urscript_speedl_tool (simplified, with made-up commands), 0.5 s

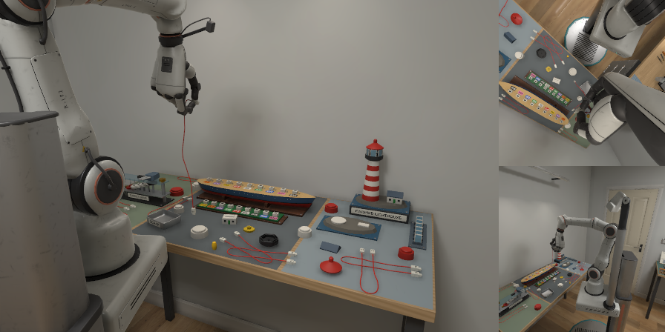R -174 120 1086, 22 63 74, -31 77 -56, 0, tips 25 53 154, 26 80 157, 9 64 89, -14 61 79, -31 59 72. Base. Camera 534, -1 29 96, 100 2 0

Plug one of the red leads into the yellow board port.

speedl(in_tool([0.000, 0.000, 0.000, 0.00, 0.00, 0.00]), a=5)
rq_move(255)
set_thumb([0.000, 0.000, 0.000])
set_index([0.000, 0.000, 0.000])
set_middle([0.000, 0.000, 0.000])
set_ring([0.000, 0.000, 0.000])
set_little([0.000, 0.000, 0.000])
set_base([0.000, 0.000, 0.000])
